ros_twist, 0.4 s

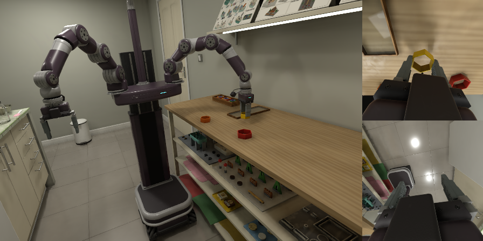R 426 -470 189, 0 0 -100, 0 -100 0, 94. L 411 490 64, 0 0 -100, 98 -20 0, 52. Base. Camera 1365 -305 478, -88 34 -33, 40 91 -10

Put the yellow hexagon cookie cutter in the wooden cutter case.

right_twist: {linear: {x: -0.001, y: -0.001, z: 0.000}, angular: {x: 0.00, y: 0.00, z: 0.00}}
right_gripper: {position: 0.094}
left_twist: {linear: {x: -0.197, y: 0.097, z: 0.042}, angular: {x: -0.01, y: 0.00, z: -0.17}}
left_gripper: {position: 0.047}
cmd_vel: {linear: {x: 0.000, y: 0.000}, angular: {z: 0.000}}
